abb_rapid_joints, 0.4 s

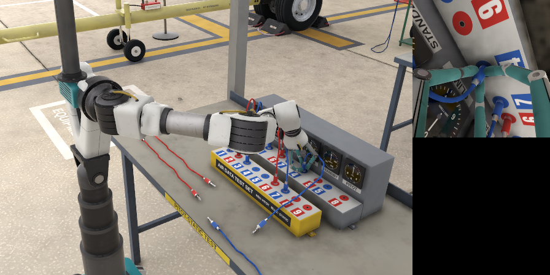R joints 96 57 -114 101 68 -52 -72, 699 -335 89, 43 4 -90, -53 82 -22, 10, tips 0 -11 198, 8 6 197, -12 4 199. Torso joints 377. Base. Camera -408 -1311 1020, 49 72 -49, 83 -56 1
MoveAbsJ [96.2,57.2,-113.6,101.2,68.3,-51.7,-71.7], vmax, fine, tool0;
g_MoveTo 9.9;
Set_thumb [0.0,-11.4,198.4];
Set_index [8.4,6.2,197.3];
Set_middle [-11.6,3.9,199.4];
Set_torso [376.8];
Set_base [0.0,0.0,0.0];

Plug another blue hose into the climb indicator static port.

MoveAbsJ [96.6,58.2,-113.4,102.5,68.0,-51.8,-71.7], vmax, fine, tool0;
g_MoveTo 0.0;
Set_thumb [0.0,-7.4,196.4];
Set_index [2.9,1.7,195.4];
Set_middle [-2.1,0.9,195.0];
Set_base [0.2,0.0,0.0];
